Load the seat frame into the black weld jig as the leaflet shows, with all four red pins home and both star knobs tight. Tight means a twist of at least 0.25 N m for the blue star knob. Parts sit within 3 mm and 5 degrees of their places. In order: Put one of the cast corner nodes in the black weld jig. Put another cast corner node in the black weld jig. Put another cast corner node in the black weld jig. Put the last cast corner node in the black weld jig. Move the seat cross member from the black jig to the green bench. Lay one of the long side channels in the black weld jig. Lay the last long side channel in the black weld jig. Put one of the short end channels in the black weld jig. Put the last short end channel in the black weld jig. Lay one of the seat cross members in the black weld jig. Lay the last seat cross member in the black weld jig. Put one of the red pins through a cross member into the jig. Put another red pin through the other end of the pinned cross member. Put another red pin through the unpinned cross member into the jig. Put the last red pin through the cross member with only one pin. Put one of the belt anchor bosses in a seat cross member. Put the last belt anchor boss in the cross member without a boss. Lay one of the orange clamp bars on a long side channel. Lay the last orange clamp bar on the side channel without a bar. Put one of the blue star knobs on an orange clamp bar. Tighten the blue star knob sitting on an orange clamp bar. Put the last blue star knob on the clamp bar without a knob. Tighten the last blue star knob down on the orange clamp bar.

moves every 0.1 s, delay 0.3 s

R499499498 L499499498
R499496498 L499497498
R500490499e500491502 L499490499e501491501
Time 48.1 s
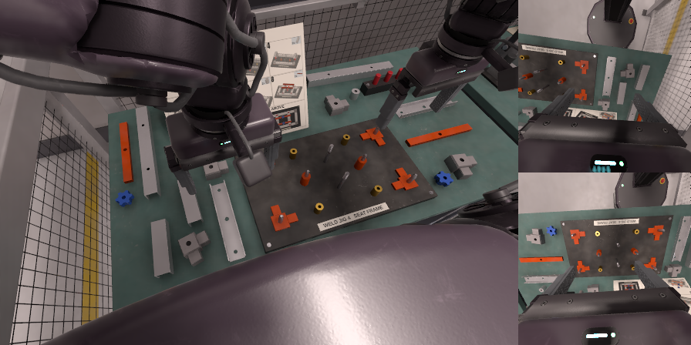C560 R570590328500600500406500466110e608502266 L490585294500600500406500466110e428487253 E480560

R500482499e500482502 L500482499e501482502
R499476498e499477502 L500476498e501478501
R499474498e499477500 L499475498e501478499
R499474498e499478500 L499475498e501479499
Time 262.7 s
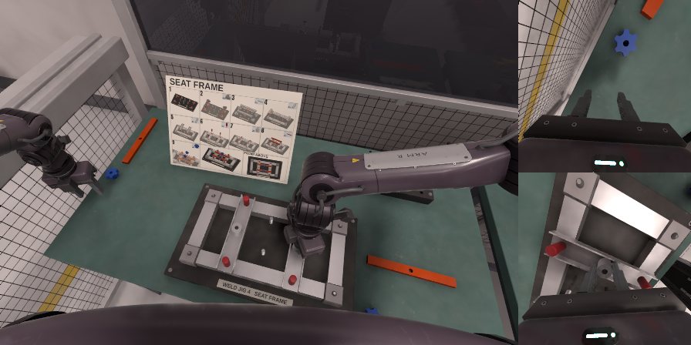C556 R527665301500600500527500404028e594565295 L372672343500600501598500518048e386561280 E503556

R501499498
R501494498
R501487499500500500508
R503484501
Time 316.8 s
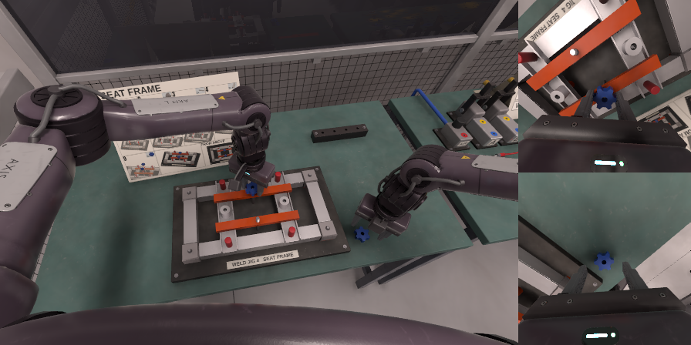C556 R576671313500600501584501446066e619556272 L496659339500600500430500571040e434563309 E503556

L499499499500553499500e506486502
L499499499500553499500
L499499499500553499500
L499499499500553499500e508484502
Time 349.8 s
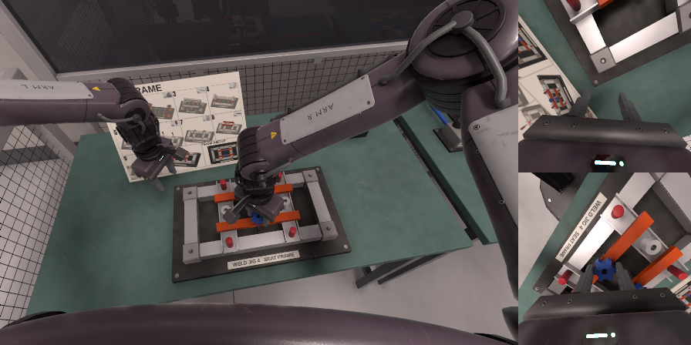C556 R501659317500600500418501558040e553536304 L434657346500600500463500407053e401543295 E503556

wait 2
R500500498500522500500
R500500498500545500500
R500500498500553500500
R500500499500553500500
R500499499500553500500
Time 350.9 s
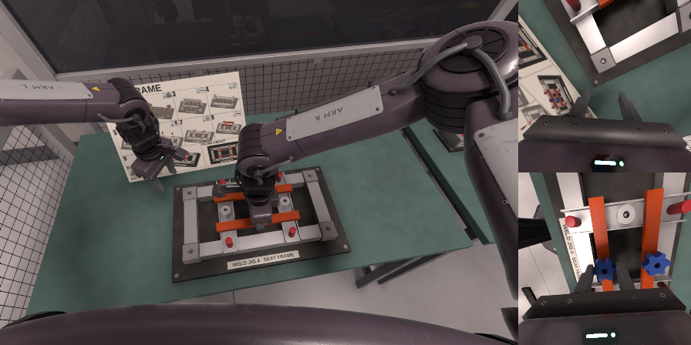C556 R501659317500600500507500600040e561547305 L434657346500600500463500407053e400543295 E503556

R500499500500553500500
R500499500500553500500
R501499500500554499500e502513499
R501499500500553499500
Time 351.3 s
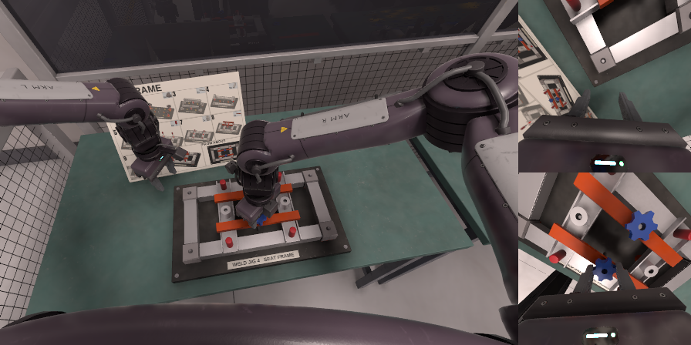C556 R501659317500600500577500564040e565555305 L434657346500600500463500407053e400543295 E503556

R501499500500553499500
R501499500500553499500
R501499500500553499500e500505499
R501499500499553499500e498501500
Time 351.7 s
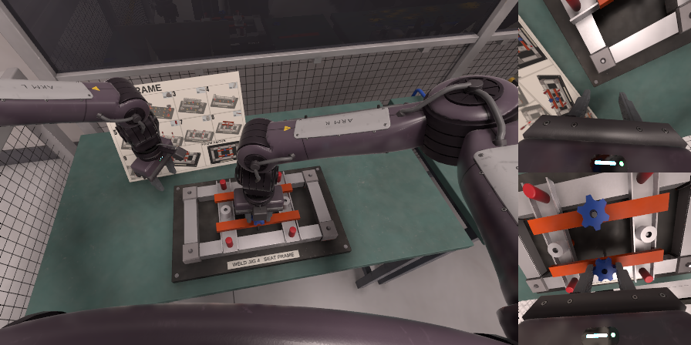C556 R501659317500600500599500489040e568561304 L434657346500600500463500407053e400543295 E503556

R502499500499553499500e496498501
R502499500499553499500e499501500
R502499500499553499500e497497501
R502499499499553500500
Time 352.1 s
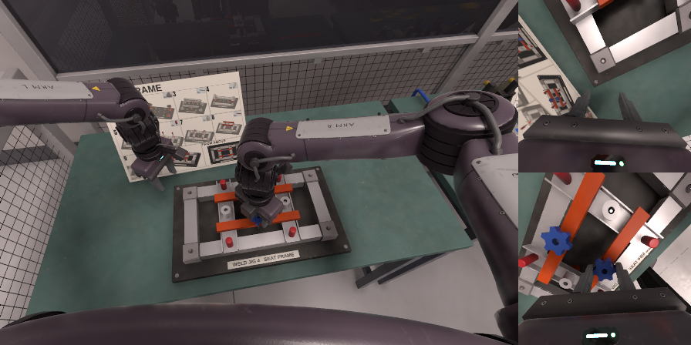C556 R500659317499600500552500415040e568563304 L434657346500600500463500407053e400543295 E503556

R502499499499553500500e499500500
R502499499499553500500e498500500
R502499499499553500500e496497501
R502499499499553500500
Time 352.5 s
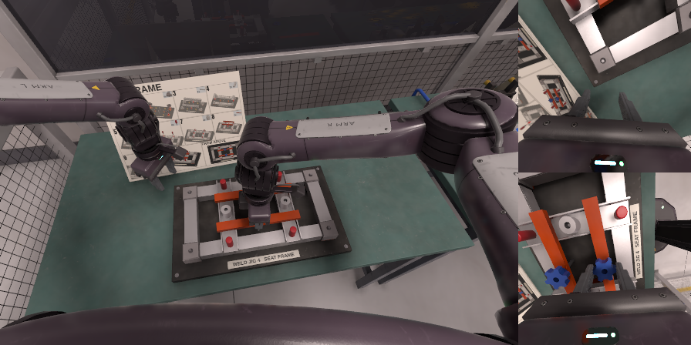C556 R501659317500600501475501403040e569563304 L434656346500600500463500407053e400543295 E503556

R502499499499549500513e500507499
R502498498499530500500
R502498498499511500500
hold
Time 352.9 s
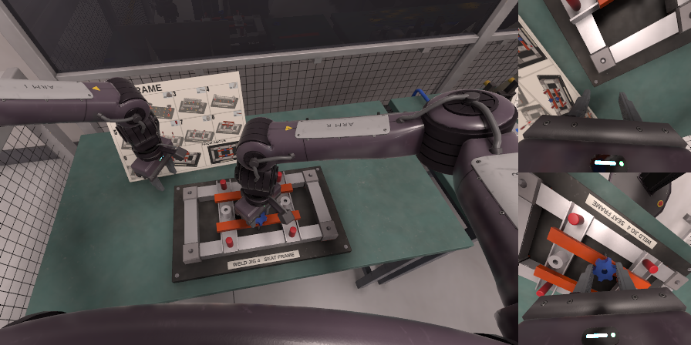C556 R501659317500600501414500449040e569564304 L434656346500600500463500407053e400543295 E503556

hold
hold
R500500499500496500500
R500500499500477501500
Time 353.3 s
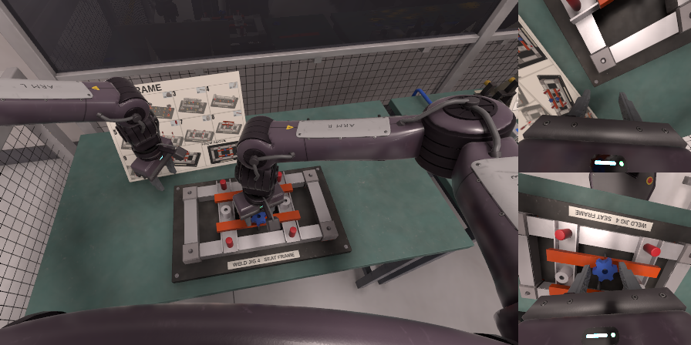C556 R501658317500600500409500458053e569565304 L434656346500600500463500407053e400543295 E503556

R501500499500457501500
R501499499500449500500
R501499499500448500500e492484503
R500499498500447500500
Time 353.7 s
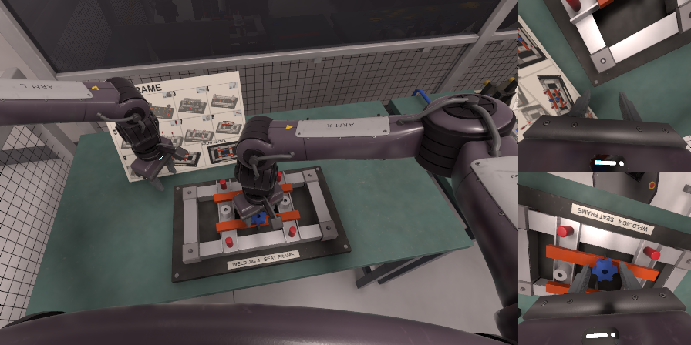C556 R501659317500600500428500430053e569563304 L434656346500600500463500407053e400543295 E503556

R501499498500447501500
R501499499500447501500e493485502
R501499499500447500500
R501499499500447500500
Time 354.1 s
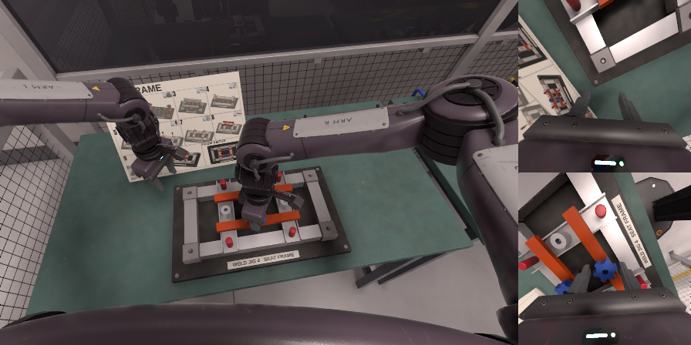C556 R501659317500600500491500400053e566556305 L434657346500600500463500407053e400543295 E503556

R501499499500447501500e489484500
R501499499500448501500
R501499499501448501500
R501500498501447500500e488484499
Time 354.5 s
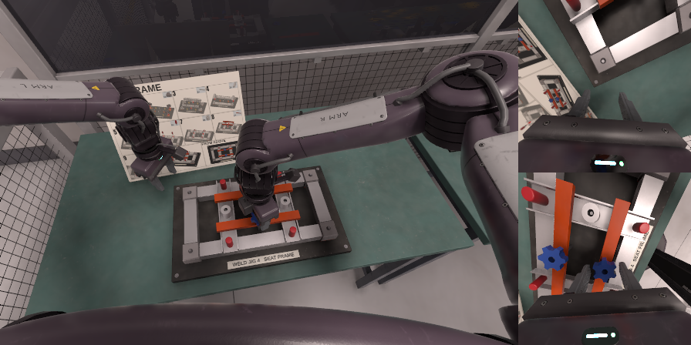C556 R501658317500600499565499424053e562549306 L434656346500600500463500407053e400542295 E503556

R502499498500447500500
R501499499500447500500e484481497
R501499499500447501500
R501499499500448501500e495495499
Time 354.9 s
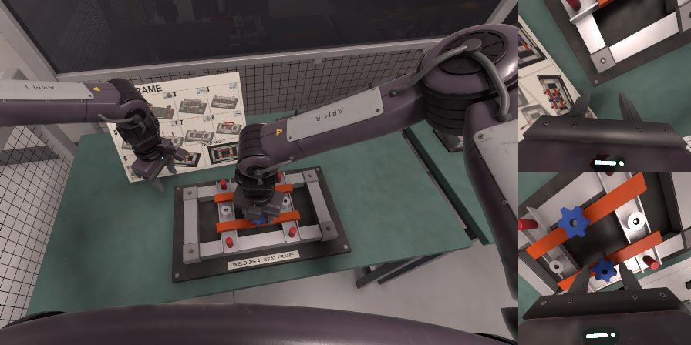C556 R501659317500600500600500495053e557542305 L434657346500600500463500407053e400543295 E503556

R501499499500448500500e502504501
R502499499500447500500
R501500499500447501500e495497499
R500499499500447501500e502504501
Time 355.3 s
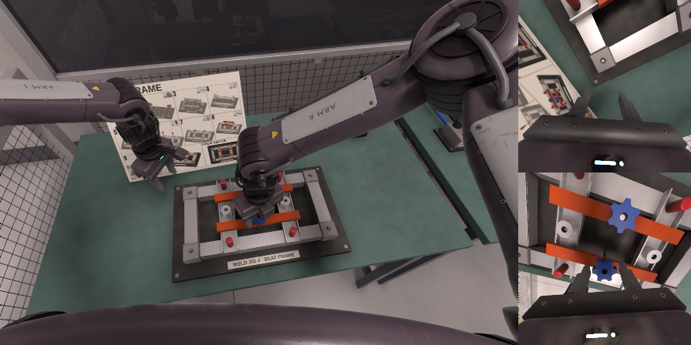C556 R501659317500600500573500568053e555538305 L434657346500600500463500407053e401543295 E503556

R500499498500447500500e502505501
R501499499500447500500e498501500
R502500499500447500500e499501500
R501499500500447501500e499501500
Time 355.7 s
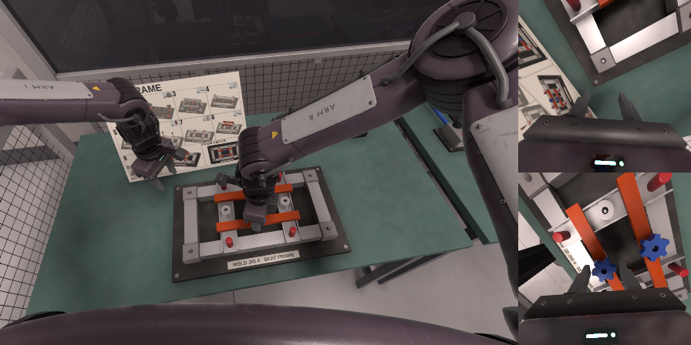C556 R501659317500600499501501600053e554537304 L434657346500600500463500407053e400543295 E503556

R501499499500451501500e498500500
R501499499500470500500
R501500498500490500500
hold
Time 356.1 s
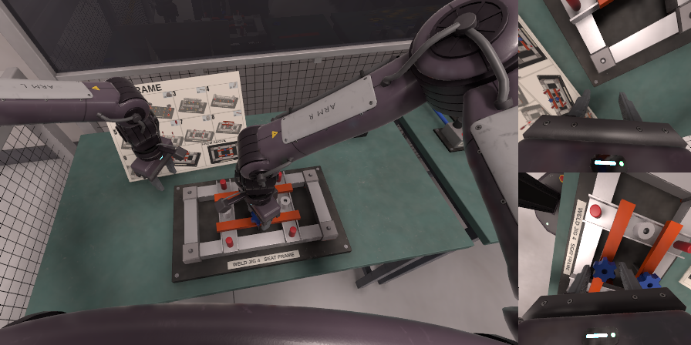C556 R501658317500600499429500571053e554536304 L434656346500600500463500407053e400542295 E503556

R501499499500500500460
R501499499500500500460
R501499499500500500460
hold
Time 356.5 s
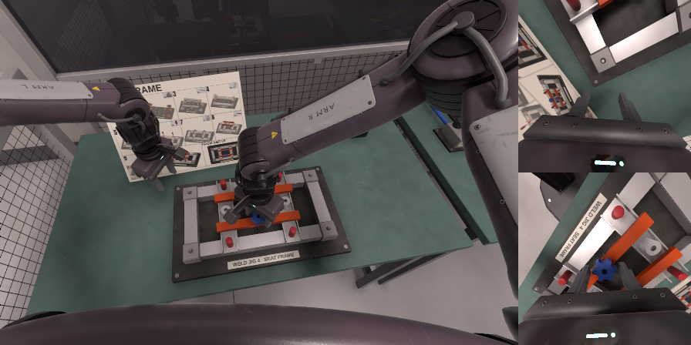C556 R501659317500600499418500557053e553536304 L434657346500600500463500407053e400543295 E503556

R501500499500500500460
hold
hold
hold
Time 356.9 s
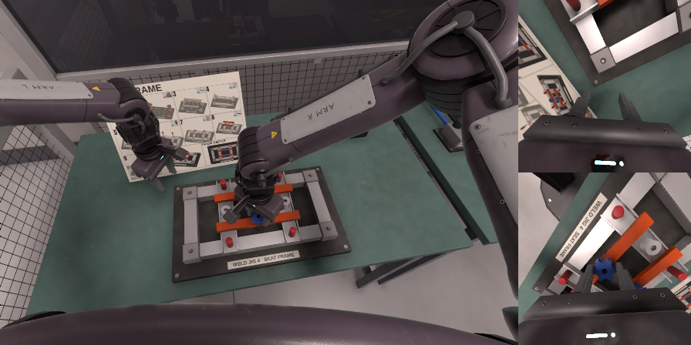C556 R501659317500600499418501557040e553536304 L434657346500600500463500407053e400543295 E503556

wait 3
R501500499501522500500
R501500499501545500500
R501500499500553500500
R501500499500553500500
R500499499500554500500
R500499499500551500500
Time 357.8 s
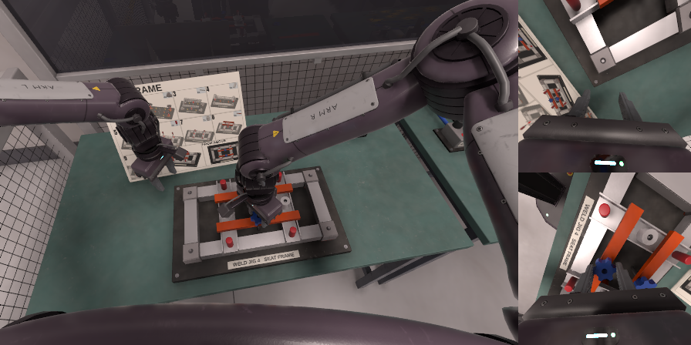C556 R501659317500600499458500591040e557541305 L434657346500600500463500407053e400543295 E503556

R500499499500538500500
R500499499500525500500
R501499499500519500500
R501499499500518499500
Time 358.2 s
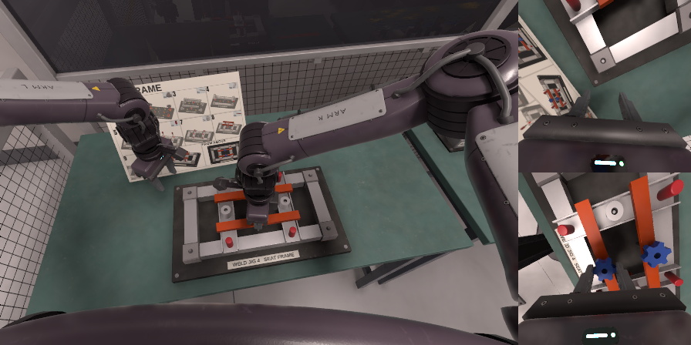C556 R501659317500600500523500597040e562548305 L434657346500600500463500407053e400543295 E503556

R501499500500517499500
R501499500500519500500
R500499500500532500500
R501499500500543500500e502511500
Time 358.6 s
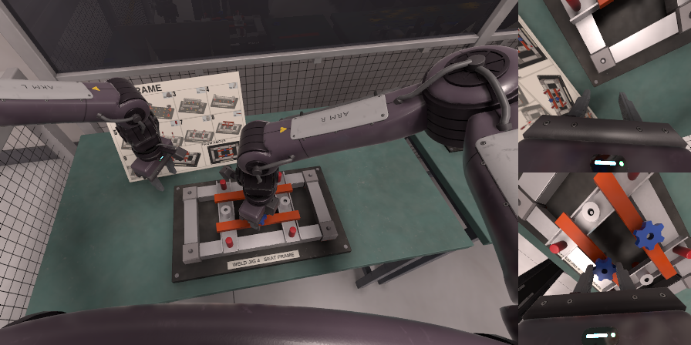C556 R501659317500600500550500586040e564551306 L434657346500600500463500407053e400543295 E503556

R501499500500537500500
R501499500500525500500
R501499500500519500500
R501499500500518500500
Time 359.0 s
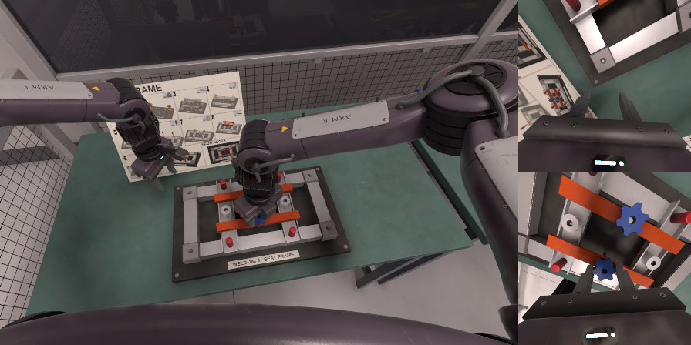C556 R501659317500600500586500551040e565555305 L434657346500600500463500407053e400543295 E503556

R501499500500518500500
R501499500500520500500
R501499500500532500500
R501499500500545500500
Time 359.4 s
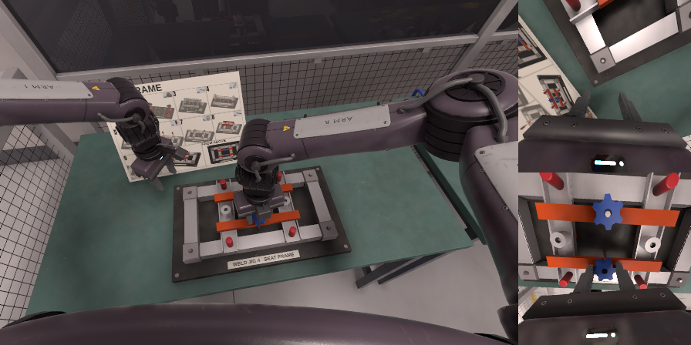C556 R501659317500600500598500520040e567558305 L434656346500600500463500407053e400543295 E503556

R501499500500552500500
R501499500499553500500e498502500
R501499500499553500500
R501499500500553499500e499500500
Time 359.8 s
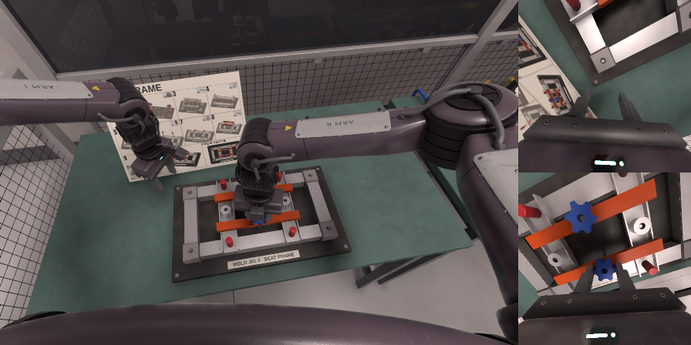C556 R501659317500600500592500460040e569563304 L434656346500600500463500407053e400543295 E503556

R502499500500553499500e499500500
R502499500500551499500e497496501
R502499499500538499500
R502499499499525499500e499500500
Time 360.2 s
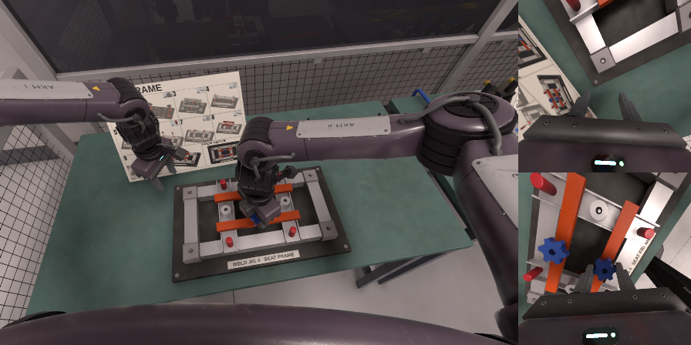C556 R501659317499600500543500410040e568563304 L434657346500600500463500407053e400543295 E503556

R502499499499519500500
R502499499499518500500
R502499499499518500500e496498501
R502499499499518500500e495493502
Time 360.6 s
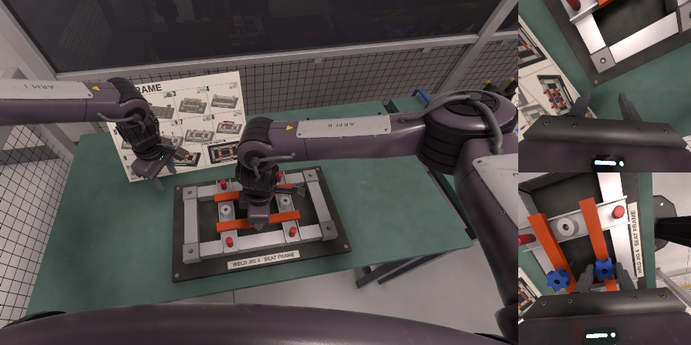C556 R501659317499600500490500401040e569563304 L434657346500600500463500407053e400543295 E503556

R502499499499518500500
R502499499499519500500
R501499499500496500500
hold
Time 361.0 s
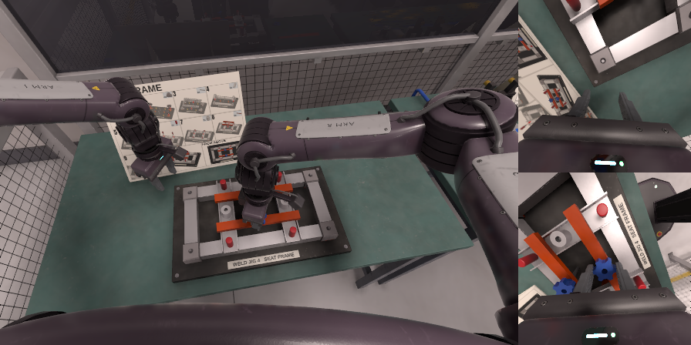C556 R501659317500600500468500405040e568562304 L434656346500600500463500407053e400543295 E503556

hold
hold
hold
R501499499500507500500
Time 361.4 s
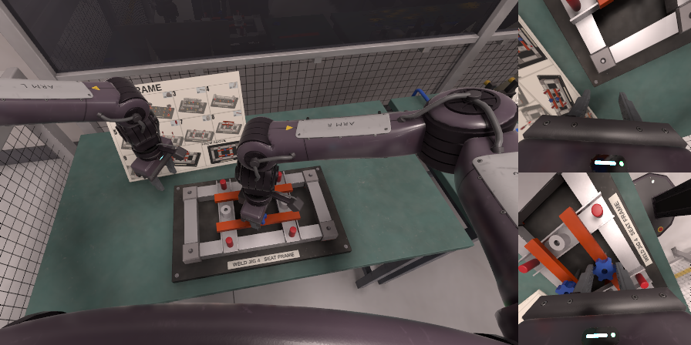C556 R501659317500600500467500406040e568562304 L434656346500600500463500407053e400543295 E503556

R501499499500514500500
R501499499500519500500
R501499499500520500500e499502500
R501499499500520500500e500498500
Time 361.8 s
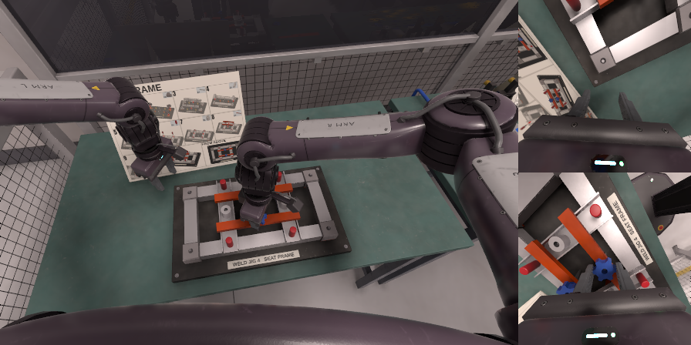C556 R501659317500600500458500409040e568563304 L434656346500600500463500407053e400543295 E503556

R501499499500519500500e498495501
R501499499500513500500
hold
hold
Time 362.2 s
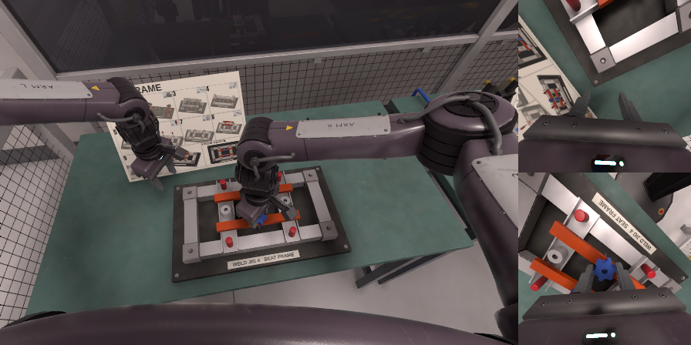C556 R501659317500600500434500425040e568562304 L434656346500600500463500407053e400542295 E503556

hold
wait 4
R502499499500502501513
hold
hold
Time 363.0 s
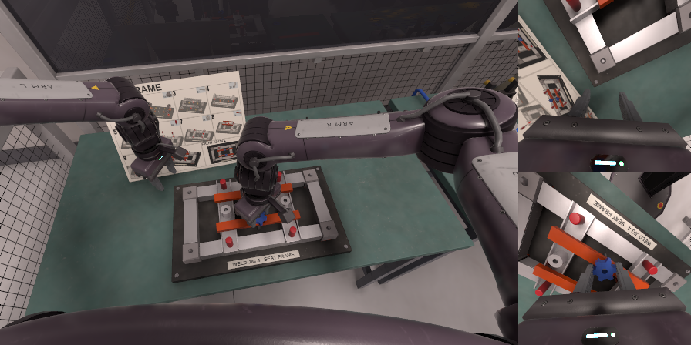C556 R501658317500600500433500426040e568562304 L434656346500600500463500407053e400542295 E503556

hold
hold
hold
R500494499 L501497495500498500527
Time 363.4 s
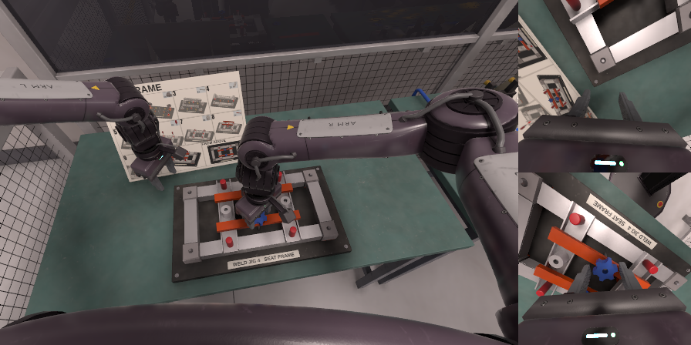C556 R501658317499600500432500427053e569562304 L434656346500600500463500407053e400542295 E503556

R500486499e498488502 L501494488500496500500e491505494
R503481498500500500527e500482502 L501489481500493500500e486505489
R506480497e504483501 L501485473500489500500
R513483496e509480500 L502481466500486500500
